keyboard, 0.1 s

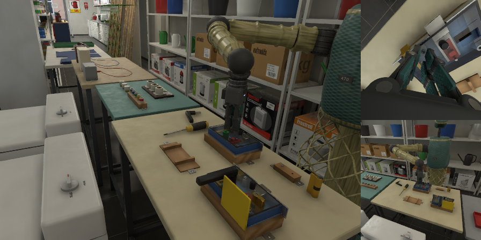R 201 374 830, -1 100 2, -49 1 -87, 13. Camera 452, 1 40 92, 100 -2 0

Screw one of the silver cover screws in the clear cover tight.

> x13
